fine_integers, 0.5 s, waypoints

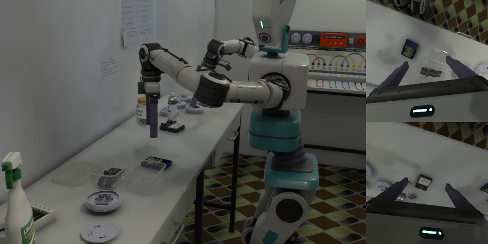R 408 -197 155, 32 5 -95, -6 100 3, 128. L 446 330 187, 0 0 -100, -40 91 0, 128. Base. Camera 1 1657 648, 23 -92 -30, -97 -25 2
40848,-19656,15543,-727,28180,545,12800,44568,33020,18652,6471,-30704,15,12800,0,0,0

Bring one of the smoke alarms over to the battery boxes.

43459,-33702,12506,-1088,26163,548,12800,44558,33029,18661,6473,-30712,-10,12800,-2,6,3
